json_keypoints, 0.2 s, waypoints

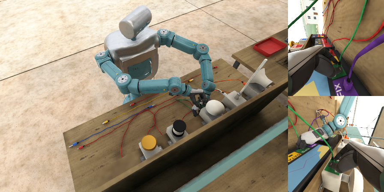R 682 134 246, 75 10 -65, -13 99 0, 1, tips 22 35 123, 16 57 125, 7 45 63. L 681 171 56, 69 -7 -72, 10 99 0, 1, tips 18 -35 123, 16 -58 125, 7 -45 63. Base. Camera 942 -324 995, -54 22 -81, 47 88 -7
{"right": {"points": [591.7, 121.6, 323.9, 683.3, 123.6, 245.8, 680.5, 144.6, 245.9], "thumb": [22.0, 35.1, 123.4], "index": [15.9, 57.3, 125.4], "middle": [6.6, 45.4, 63.1]}, "left": {"points": [598.1, 180.4, 142.3, 682.3, 182.2, 56.2, 680.1, 160.8, 56.3], "thumb": [18.3, -34.8, 123.2], "index": [16.5, -57.6, 125.1], "middle": [6.5, -44.9, 62.7]}, "base": [0.0, 0.0, 0.000]}

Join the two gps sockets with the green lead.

{"right": {"points": [603.7, 117.3, 319.7, 695.9, 118.5, 242.2, 693.5, 138.4, 242.2], "thumb": [20.1, 65.2, 109.1], "index": [22.9, 25.2, 108.4], "middle": [6.6, 45.4, 63.2]}, "left": {"points": [606.3, 182.3, 142.0, 691.2, 184.0, 56.7, 689.3, 164.1, 56.7], "thumb": [16.3, -62.8, 110.2], "index": [22.5, -26.6, 109.1], "middle": [6.5, -44.9, 63.3]}, "base": [0.1, 0.0, 0.000]}
